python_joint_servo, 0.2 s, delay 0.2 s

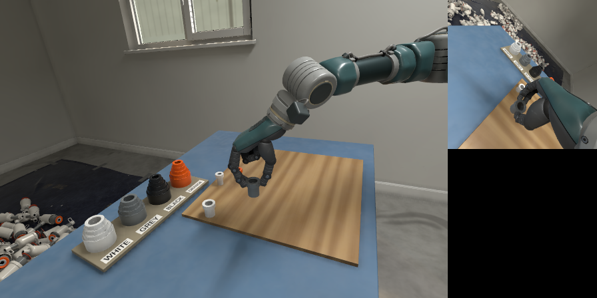R joints 86 94 -89 127 65 -59 42, 439 -339 127, -1 1 -100, 100 -3 -1, 24, tips 15 28 124, 24 67 125, 6 66 125, -10 42 57, -22 41 51. Torso joints 635. Base. Camera 376 124 406, 23 -89 -40, -97 -22 -9
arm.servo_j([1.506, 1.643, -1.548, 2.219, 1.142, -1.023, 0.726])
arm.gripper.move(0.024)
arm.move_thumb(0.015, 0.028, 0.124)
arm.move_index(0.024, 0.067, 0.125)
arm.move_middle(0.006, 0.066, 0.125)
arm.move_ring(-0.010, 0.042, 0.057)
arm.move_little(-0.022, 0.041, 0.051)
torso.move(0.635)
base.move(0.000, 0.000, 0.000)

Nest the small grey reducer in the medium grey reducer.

arm.servo_j([1.532, 1.290, -1.535, 1.944, 0.991, -1.245, 1.091])
arm.gripper.move(0.009)
arm.move_thumb(0.015, 0.040, 0.121)
arm.move_index(0.023, 0.060, 0.123)
arm.move_middle(0.006, 0.061, 0.123)
arm.move_ring(-0.011, 0.043, 0.056)
arm.move_little(-0.021, 0.041, 0.052)
